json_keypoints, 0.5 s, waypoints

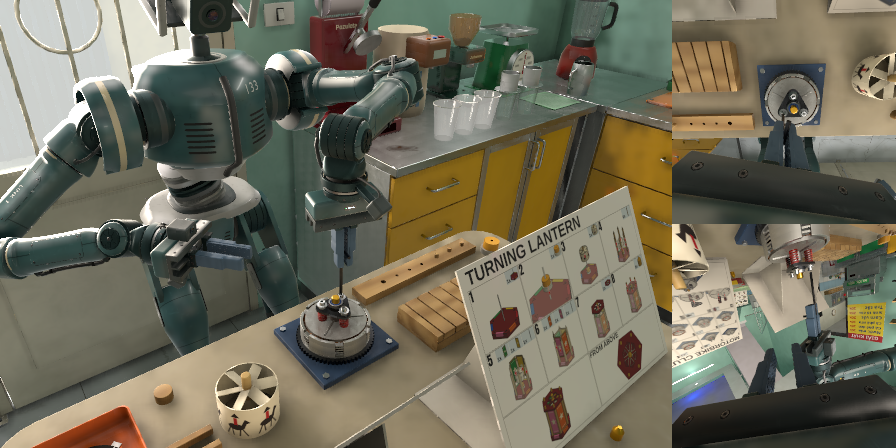R 443 -146 1012, 78 63 0, -63 78 -1, 22. L 513 3 990, 0 1 -100, -26 -97 -1, 5. Base. Camera 1049 -415 1456, -69 52 -51, 60 80 1
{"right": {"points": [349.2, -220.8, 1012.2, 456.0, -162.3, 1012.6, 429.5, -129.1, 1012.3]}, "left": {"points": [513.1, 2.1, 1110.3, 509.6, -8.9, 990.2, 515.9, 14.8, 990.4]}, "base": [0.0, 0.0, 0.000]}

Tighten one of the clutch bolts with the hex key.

{"right": {"points": [349.1, -221.0, 1012.6, 456.1, -162.6, 1012.7, 429.5, -129.4, 1012.5]}, "left": {"points": [513.3, 7.2, 1108.4, 516.2, -1.9, 988.4, 509.3, 16.9, 988.4]}, "base": [-0.2, 0.1, 0.000]}
